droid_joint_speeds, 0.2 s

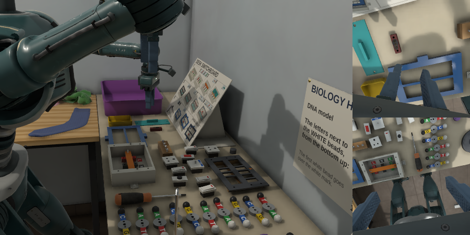R joints 120 25 -86 106 -59 98 -96, 349 -51 389, 0 0 -100, 0 -100 0, 110. L joints 60 70 -64 102 -100 89 2, 433 385 131, 0 0 -100, -45 -89 0, 32. Torso joints 405. Base. Camera 203 -884 562, 24 90 -35, 97 -24 4

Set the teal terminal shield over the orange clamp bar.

[0.00, 0.00, 0.00, 0.00, 0.00, 0.00, 0.00, 0.00, 0.04, -0.04, 0.10, -0.92, 0.04, -0.01, 0.07, 0.71, 0.000, 0.000, 0.000, 0.00]
